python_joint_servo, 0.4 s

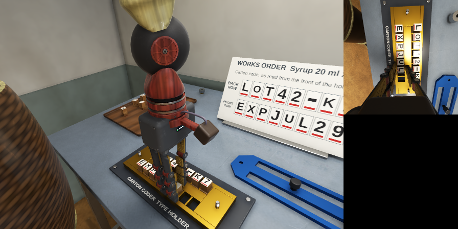R joints 60 16 56 99 0 9 -126, 230 -341 49, 0 1 -100, 92 -40 0, 29. Torso joints 411. Base. Camera -24 -451 370, 81 33 -49, 32 -94 -9
arm.servo_j([1.043, 0.272, 0.976, 1.732, 0.005, 0.164, -2.206])
arm.gripper.move(0.029)
torso.move(0.411)
base.move(0.000, 0.000, 0.000)

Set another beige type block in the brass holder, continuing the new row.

arm.servo_j([1.041, 0.243, 0.966, 1.755, 0.006, 0.181, -2.205])
arm.gripper.move(0.030)
